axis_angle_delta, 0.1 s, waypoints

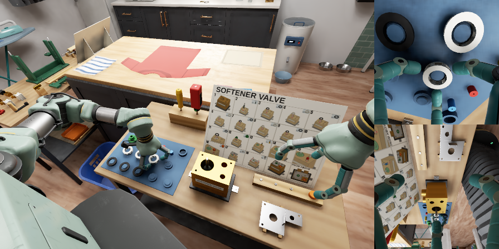R 515 -176 243, -8 26 -96, -97 20 14, 110, tips 0 -63 147, 55 31 147, -55 31 147. L 372 290 12, 0 0 -100, 30 95 0, 52, tips 0 34 135, 30 -17 135, -30 -17 135. Base. Camera 178 -125 651, 49 49 -72, 64 -76 -8

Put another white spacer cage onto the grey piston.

right position: 0.0 0.0 0.0; rotation: 0.11 0.15 -0.98 0.4; gripper: 11.0; index: -0.1 -0.1 0.0; middle: 0.1 -0.1 0.0
left position: -0.1 0.0 0.1; gripper: 4.8; thumb: 0.0 -0.1 -0.1; index: -0.4 0.2 -0.2; middle: 0.4 0.2 -0.2
base: 0.0 0.0 0.0
